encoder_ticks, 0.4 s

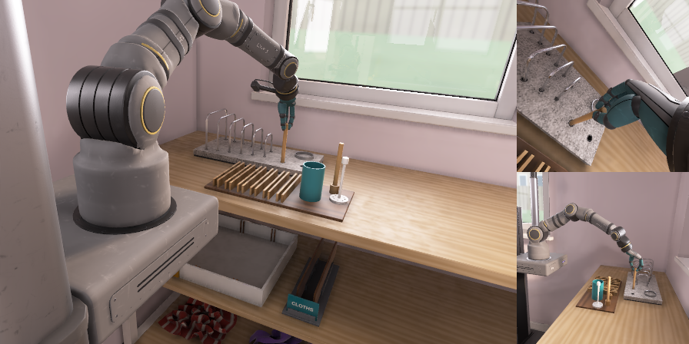R joints -11 51 -29 69 47 33 -35, 672 -46 139, 0 0 -100, 100 1 0, 5, tips 14 33 103, 18 50 103, 3 51 103. Torso joints 583. Base. Camera -306 -359 388, 87 34 -37, 39 -92 6
1926,2633,1712,2828,2580,2419,1651,5,14,33,103,18,50,103,3,51,103,583,0,0,2048

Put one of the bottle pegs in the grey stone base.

1926,2634,1714,2829,2581,2416,1650,5,13,30,103,18,52,103,3,53,103,583,0,0,2048
